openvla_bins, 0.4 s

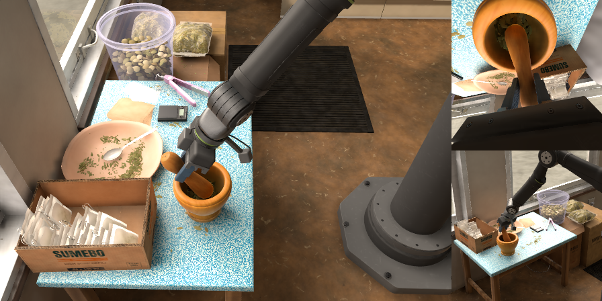R -98 43 904, -49 58 65, 1 75 -66, 31. Camera 859, 0 -66 -75

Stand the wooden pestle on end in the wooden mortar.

128 138 139 128 128 128 1
